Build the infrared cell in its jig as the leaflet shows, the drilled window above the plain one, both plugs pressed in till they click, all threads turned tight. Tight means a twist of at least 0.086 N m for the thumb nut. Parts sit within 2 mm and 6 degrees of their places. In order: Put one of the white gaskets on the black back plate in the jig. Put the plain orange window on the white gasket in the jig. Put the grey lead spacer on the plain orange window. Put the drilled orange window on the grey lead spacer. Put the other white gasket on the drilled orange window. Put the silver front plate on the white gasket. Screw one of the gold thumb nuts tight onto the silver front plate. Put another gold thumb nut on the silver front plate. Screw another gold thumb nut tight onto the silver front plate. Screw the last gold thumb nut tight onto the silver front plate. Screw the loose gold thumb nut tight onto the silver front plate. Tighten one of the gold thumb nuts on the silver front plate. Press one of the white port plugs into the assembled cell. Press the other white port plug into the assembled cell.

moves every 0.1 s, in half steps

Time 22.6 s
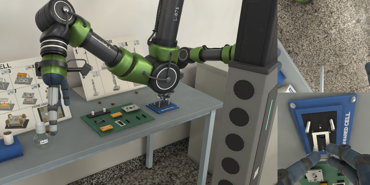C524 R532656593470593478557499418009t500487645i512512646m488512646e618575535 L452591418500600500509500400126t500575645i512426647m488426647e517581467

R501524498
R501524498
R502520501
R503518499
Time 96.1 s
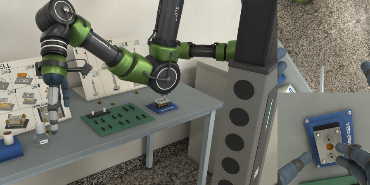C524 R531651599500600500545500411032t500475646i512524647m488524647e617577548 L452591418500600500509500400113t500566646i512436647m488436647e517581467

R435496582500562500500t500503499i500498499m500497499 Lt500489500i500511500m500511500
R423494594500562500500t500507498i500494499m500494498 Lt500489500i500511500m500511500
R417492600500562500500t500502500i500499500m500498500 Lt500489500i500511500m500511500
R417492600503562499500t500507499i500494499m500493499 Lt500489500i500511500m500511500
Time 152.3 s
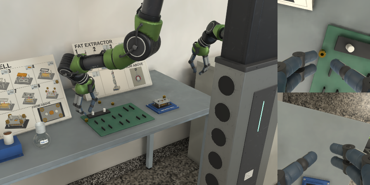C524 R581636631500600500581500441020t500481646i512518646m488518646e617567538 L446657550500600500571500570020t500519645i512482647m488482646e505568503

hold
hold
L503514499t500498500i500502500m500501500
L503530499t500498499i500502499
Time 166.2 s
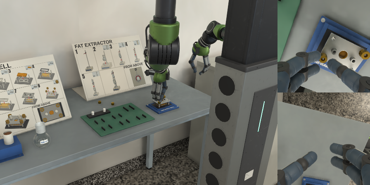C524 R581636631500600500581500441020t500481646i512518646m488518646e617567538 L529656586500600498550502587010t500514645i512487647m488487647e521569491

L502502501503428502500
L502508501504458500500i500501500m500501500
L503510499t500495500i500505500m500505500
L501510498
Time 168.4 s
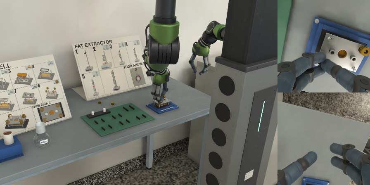C524 R581636631500600500581500441020t500481646i512518646m488518646e617567538 L529657587500600500567500574000t500505644i512495646m488496645e521569493

Lt500506501i500495500m500493500
Lt500511502i500490501m500489501
L501500498t500511502i500490501
L501504498m500493501
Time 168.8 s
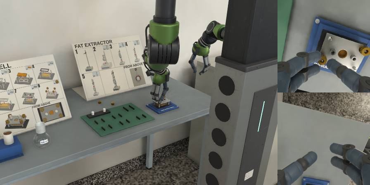C524 R581636631500600500581500441020t500481646i512518646m488518646e617567538 L529657587500600500567500574011t500515645i512487646m488487646e521569493

L501506498
L501508498
hold
hold
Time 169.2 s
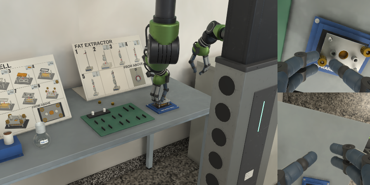C524 R581636631500600500581500441020t500481646i512518646m488518646e617567538 L529659587500600500567500574015t500517646i512485646m488484646e521569494

hold
Lt500496500i500504500m500504500
Lt500495500
Lt500495500i500504500m500505500
Lt500495500i500505500m500505500
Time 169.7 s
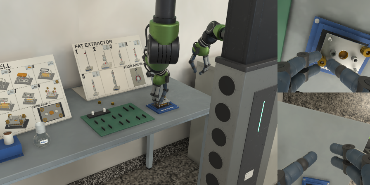C524 R581636631500600500581500441020t500481646i512518646m488518646e617567538 L529658587500600500567500574007t500512646i512488647m488489646e521569494

Lt500495500i500505500m500505500
Lt500500499i500501500m500505500
Lt500497498i500502499m500502499
Lt500493497i500504498m500504498
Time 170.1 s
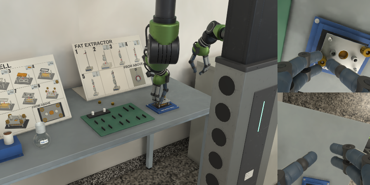C524 R581636631500600500581500441020t500481646i512518646m488518646e617567538 L529658587500600500567500574004t500512645i512489647m488491647e521569494

Lt500491496i500505497m500504497
Lt500493497i500504498m500503498
Lt500494498m500504498
Li500505498
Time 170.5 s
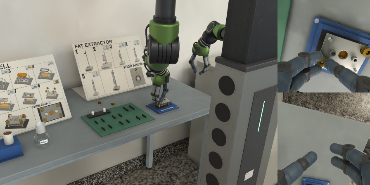C524 R581636631500600500581500441020t500481646i512518646m488518646e617567538 L529659587500600500567500574003t500510645i512490646m488490646e521569494

hold
L498496499
L498494499
Lm500505498
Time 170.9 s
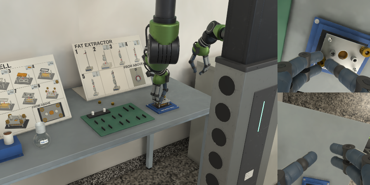C524 R581636631500600500581500441020t500481646i512518646m488518646e617567538 L529658587500600500567500574002t500510645i512491646m488490646e521569494

L501496498i500504499
Li500501500
hold
hold
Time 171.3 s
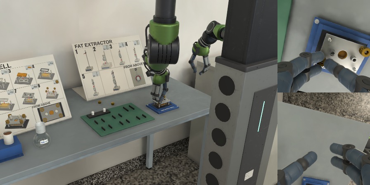C524 R581636631500600500581500441020t500481646i512518646m488518646e617567538 L529658587500600500567500574001t500509645i512492646m488490646e521569494

L499496497
L499492497
L499490497
L499490497i500502499m500503499
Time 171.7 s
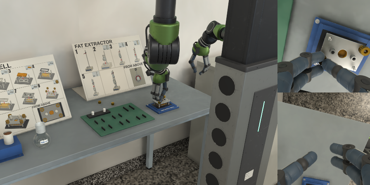C524 R581636631500600500581500441020t500481646i512518646m488518646e617567538 L529657587500600500567500574000t500505644i512493645m488494645e521569493

L501492498t500499500i500501500m500500501
hold
Li500501500m500501500
Lt500498499i500502499m500502499
Lt500497499i500503499m500503499
Lt500496498i500503499m500503499
Lt500498499i500501500m500502499
Lt500505501i500496501m500496501
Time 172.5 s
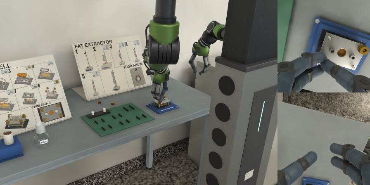C524 R581636631500600500581500441020t500481646i512518646m488518646e617567538 L529656587500600500567500574000t500504643i512494645m488495645e521569493

Lt500511502i500491501m500491501
Lt500513502i500490501m500489501
hold
hold
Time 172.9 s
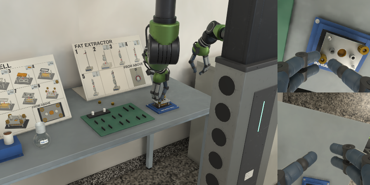C524 R581636631500600500581500441020t500481646i512518646m488518646e617567538 L529656587500600500567500574014t500516645i512485646m488485646e521569493

hold
hold
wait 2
L501506498t500497499i500501500m500501500
L501512498t500494498i500504499m500504499
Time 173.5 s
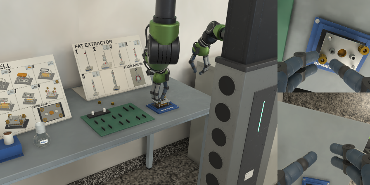C524 R581636631500600500581500441020t500481646i512518646m488518646e617567538 L529656587500600500567500574017t500517645i512484646m488483646e521569493

L501514498t500498500i500501500m500501500
L500512500t500501500
Lt500503501
hold
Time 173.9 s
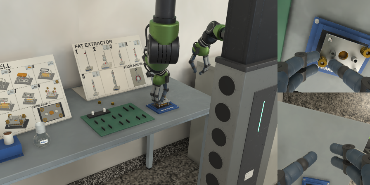C524 R581636631500600500581500441020t500481646i512518646m488518646e617567538 L529659587500600500567500574014t500516645i512485646m488485646e521569494

L501500498
Lt500497500i500503500m500503500
Lt500496500i500504500m500504500
Lt500495500i500504500m500504500
Lt500496500i500504500m500504500
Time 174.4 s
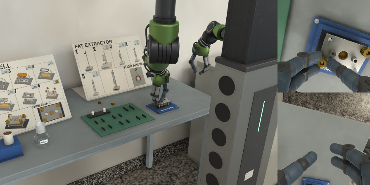C524 R581636631500600500581500441020t500481646i512518646m488518646e617567538 L529659587500600500567500574008t500513645i512488646m488488646e521569494

Lt500496500i500504500m500504500
Lt500501500i500505500m500505500
Lt500498499i500501499m500501499
Lt500494497i500503498m500503498
Lt500490496i500504497m500504497
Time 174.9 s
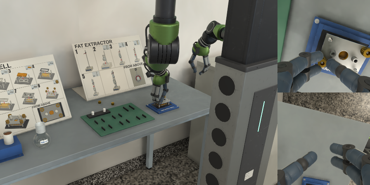C524 R581636631500600500581500441020t500481646i512518646m488518646e617567538 L529659587500600500567500574005t500512645i512490646m488490646e521569494

Li500505498m500505498
Lt500493497m500506498
hold
hold
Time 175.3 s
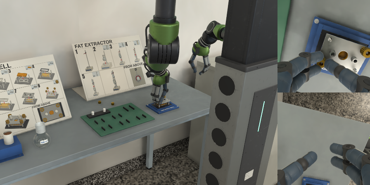C524 R581636631500600500581500441020t500481646i512518646m488518646e617567538 L529659587500600500567500574002t500510644i512491646m488489646e521569494

hold
hold
L501498498498494499500
L501496498500488500500
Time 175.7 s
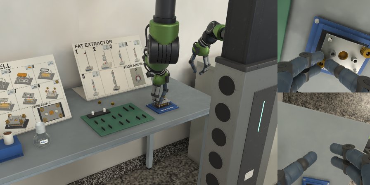C524 R581636631500600500581500441020t500481646i512518646m488518646e617567538 L529659587500600500566500575002t500509644i512492646m488489646e521569494

L500494500500482500500
L499492497500478500500
L498492499500474500500
L499492497500470500500t500495498m500507497
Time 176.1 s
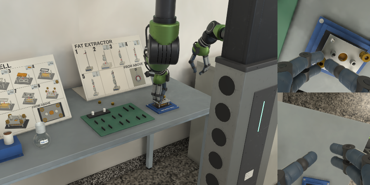C524 R581636631500600500581500441020t500481646i512518646m488518646e617567538 L529658587500600500555500584002t500509644i512492646m488489646e521569493

L501492498500468500500
L501492498500466500500
L501490498502466501500
L500490500502466501500
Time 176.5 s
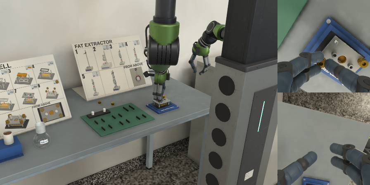C524 R581636631500600500581500441020t500481646i512518646m488518646e617567538 L529656587500600500537500593002t500509644i512492646m488490646e521569490

L500490500502470501500
L499490497500474500500
L499494497500484500500
L501496498500492500500
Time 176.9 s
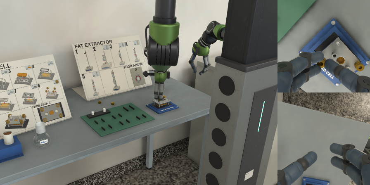C524 R581636631500600500581500441020t500481646i512518646m488518646e617567538 L529655587500600500524500597002t500509644i512492646m488490646e521569489

hold
hold
hold
L500502500494500499500
L497506501488500497500
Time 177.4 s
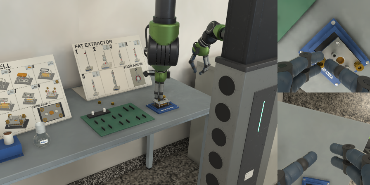C524 R581636631500600500581500441020t500481646i512518646m488518646e617567538 L529655587500600500523500597002t500509644i512492646m488490646e521569489

L497508501487500499500
L498510499491500499500
L500510500496500500500
L501510498498506499500
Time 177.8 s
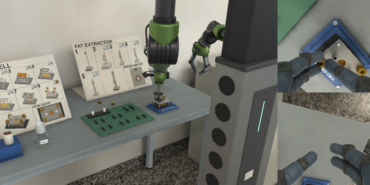C524 R581636631500600500581500441020t500481646i512518646m488518646e617567538 L528657587501600493523507597002t500509644i512492646m488490646e521569493

L502508497500534500500
L504504498500568500500
L504500498500598500500
L505500499500620500500
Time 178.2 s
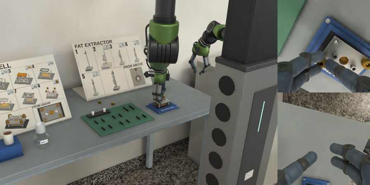C524 R581636631500600500581500441020t500481646i512518646m488518646e617567538 L529658587498600492553508585002t500510644i512492646m488490646e521569496

L507500497500632500500
L505500496501640498500
L503498495499644497500
L504498493499644497500
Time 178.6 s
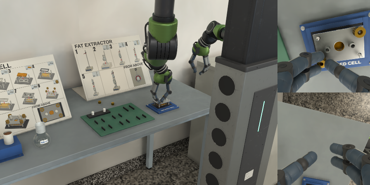C524 R581636631500600500581500441020t500481646i512518646m488518646e617567538 L529658586493600496597508521002t500510644i512492646m488490646e520569505

L502498492498644499500
L502498492497644501500
L500498493497644501500
L499498495497644501500
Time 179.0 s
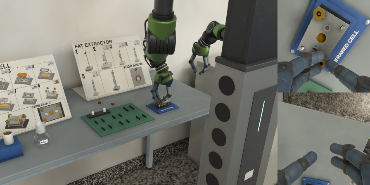C524 R581636631500600500581500441020t500481646i512518646m488518646e617567538 L530658586492600503580508440002t500510644i512492646m488490646e521567515

L497498493497644501500m500508497
L496498495497642501500
L494498494499642502500
L494500494499642502500
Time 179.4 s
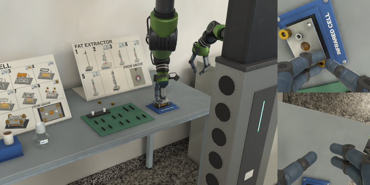C524 R581636631500600500581500441020t500481646i512518646m488518646e617567538 L529658585497600507507508401002t500510644i512492646m488490646e523566520

L495498497499644502500
L495498497499644502500
L494500499499644502500
L496500500499644502500
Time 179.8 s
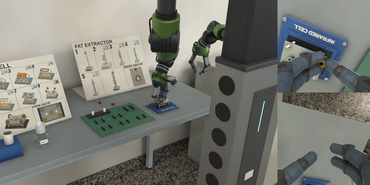C524 R581636631500600500581500441020t500481646i512518646m488518646e617567538 L528658585503600507430508429002t500510644i512492646m488490646e525567516

L497500501502644501500
L497498501502642501500
L497498501502642501500
L498498503502644501500
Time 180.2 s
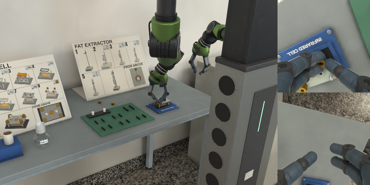C524 R581636631500600500581500441020t500481646i512518646m488518646e617567538 L528658586507600503400508495002t500510644i512492646m488490646e523569506

L501500503502644501500
L501500503503640499500
L501500503503634499500
L503498502503622499500
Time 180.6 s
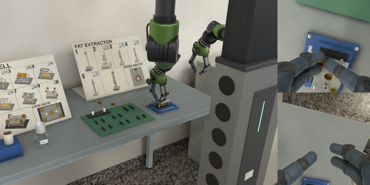C524 R581636631500600500581500441020t500481646i512518646m488518646e617567538 L528658586507600495431508572002t500510644i512492646m488490646e521569497

L503498502504610498500
L503498502504588498500
L502498504504556498500
Lt500496499i500501499m500507497
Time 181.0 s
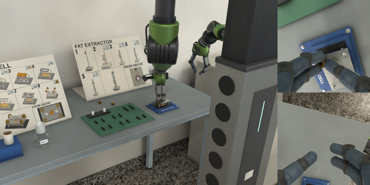C524 R581636631500600500581500441020t500481646i512518646m488518646e617567538 L528658587503600493488508599001t500509644i512493645m488490646e521569494

Lt500498500m500506497
hold
Lt500497499i500501500m500507497
Lm500506497
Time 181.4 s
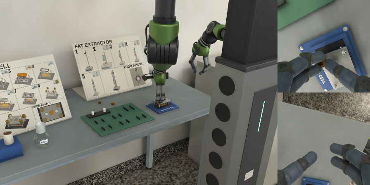C524 R581636631500600500581500441020t500481646i512518646m488518646e617567538 L528658587503600493492507599001t500509645i512492645m488490646e521569493

L501498498t500499500i500501500m500503499
L501496498t500501500i500500499m500499500
L502490497505500503500t500502500i500498500m500498500
L505486496512498507500t500503500i500497500m500498500
